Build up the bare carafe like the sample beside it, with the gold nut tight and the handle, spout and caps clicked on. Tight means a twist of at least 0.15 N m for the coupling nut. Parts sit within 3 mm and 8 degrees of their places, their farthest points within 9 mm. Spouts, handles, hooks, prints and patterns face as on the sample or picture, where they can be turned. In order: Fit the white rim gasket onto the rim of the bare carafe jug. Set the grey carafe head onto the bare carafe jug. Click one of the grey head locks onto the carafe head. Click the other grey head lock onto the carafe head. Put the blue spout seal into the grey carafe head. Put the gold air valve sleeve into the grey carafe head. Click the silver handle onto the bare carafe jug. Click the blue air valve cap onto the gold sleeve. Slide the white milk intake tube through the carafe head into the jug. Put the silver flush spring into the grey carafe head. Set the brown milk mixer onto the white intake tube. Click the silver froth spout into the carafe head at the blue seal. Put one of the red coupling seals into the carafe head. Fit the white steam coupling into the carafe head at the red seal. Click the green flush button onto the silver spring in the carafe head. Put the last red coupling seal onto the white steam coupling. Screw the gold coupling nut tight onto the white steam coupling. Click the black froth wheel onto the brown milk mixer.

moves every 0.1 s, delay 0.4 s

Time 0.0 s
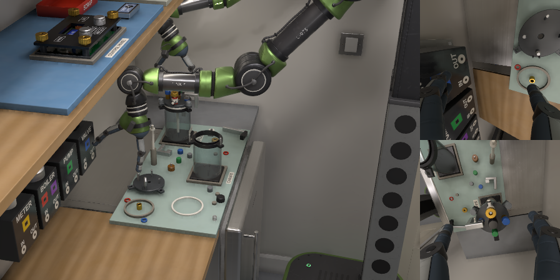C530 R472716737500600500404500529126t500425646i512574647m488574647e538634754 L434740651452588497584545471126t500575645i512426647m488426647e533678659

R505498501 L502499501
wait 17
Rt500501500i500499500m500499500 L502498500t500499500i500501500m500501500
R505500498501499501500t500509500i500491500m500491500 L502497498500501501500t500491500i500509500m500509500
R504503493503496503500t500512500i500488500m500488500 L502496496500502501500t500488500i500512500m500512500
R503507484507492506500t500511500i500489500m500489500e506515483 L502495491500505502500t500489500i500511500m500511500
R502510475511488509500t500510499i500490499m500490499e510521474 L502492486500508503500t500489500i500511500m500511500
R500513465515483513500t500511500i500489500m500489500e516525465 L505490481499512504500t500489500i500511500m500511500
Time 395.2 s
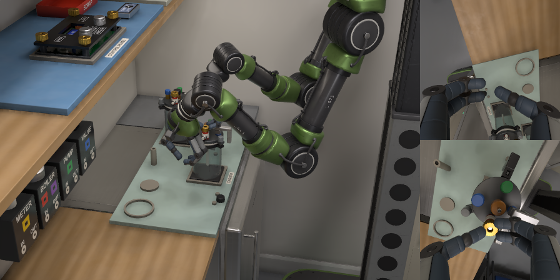C530 R498730674500600500598500521012t500486627i512514631m488515631e579718718 L485721609500600500414499551013t500516629i512485631m488485630e561722621

R501501501501551501500
hold
hold
R501501501500504500500
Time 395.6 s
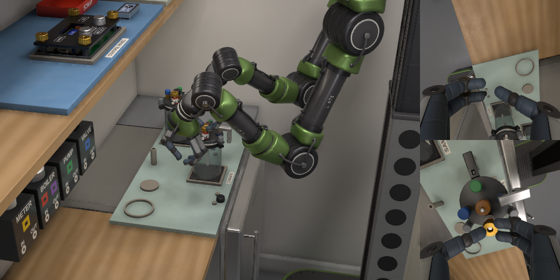C530 R498730674500600499586499449012t500486627i512514631m488515631e576715712 L485721609500600500414499551013t500516629i512485631m488485630e561722621

hold
hold
hold
R501499501t500504499i500495497m500495497
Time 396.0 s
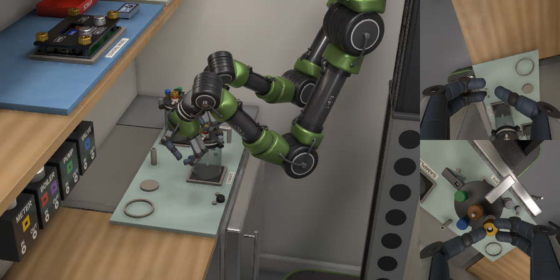C530 R498730674500600500564500423011t500486627i512514631m488515631e572711708 L485721609500600500414499551013t500516629i512485631m488485630e561722621

R501497501500497500500t500501500i500499500m500499500
R501496501500478499500t500498500i500502500m500502500
R501496501500456499500t500497500i500503500m500503500
R502497501500439500500t500497500
R502498501499431501500t500498501i500504500m500503500
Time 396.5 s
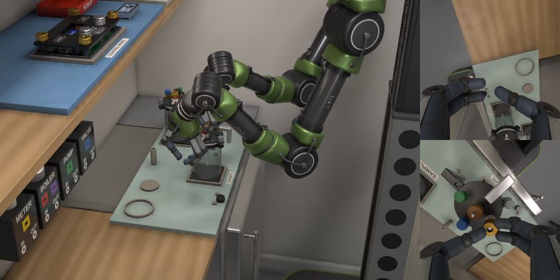C530 R498730674500600500564500423012t500486627i512514631m488515631e572711708 L485721609500600500414499551013t500516629i512485631m488485630e561722621

R502500501499429501500t500498502
R500501501499432501500t500498502m500501500
R500501501499451501500t500498501i500500499
hold
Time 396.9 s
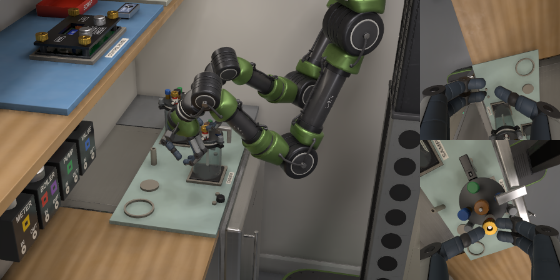C530 R498730674501600500592499460017t500483627i512517631m488518631e575714711 L485721609500600500414499551013t500516629i512485631m488485630e561722621

hold
R501500501500497501500
hold
hold
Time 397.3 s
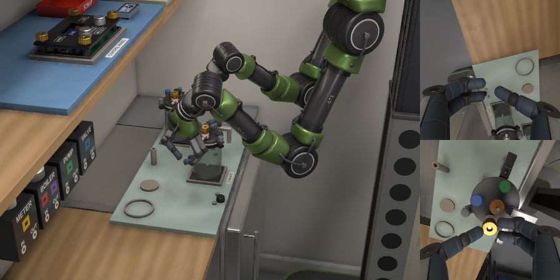C530 R498730674501600500597499523020t500482629i512519631m488519631e579718717 L485721609500600500414499551013t500516629i512485631m488485630e561722621

R502499501
R502500501t500505500i500495500m500494499
R502501501
R502502500
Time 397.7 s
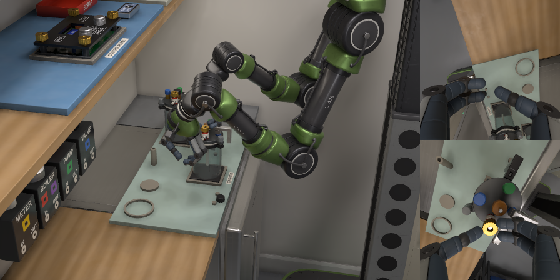C530 R498730674500600500595500532021t500481629i512518630m488519631e579718718 L485721609500600500414499551013t500516629i512485631m488485630e561722621

Rt500498500m500499500
R501502501500500499500t500504498i500497499m500497499
Rt500508495i500494497m500494497
R501501501500512499500t500511494i500493496m500493496
R501501501500534500500t500509495
